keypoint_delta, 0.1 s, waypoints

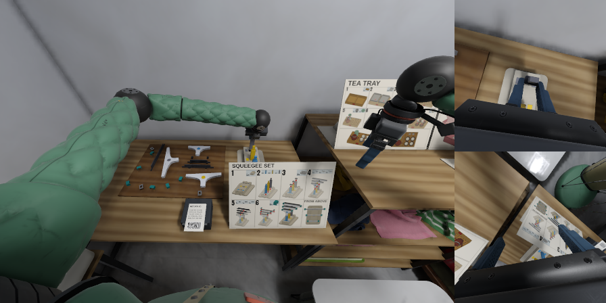R 417 317 334, -1 100 0, -66 0 -75, 110. L 149 538 701, 1 86 51, 100 0 -2, 25. Base. Camera 700, 0 68 73, 100 0 0

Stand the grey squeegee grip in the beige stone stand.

R500500500 L499499500476500500525501499 B500500500
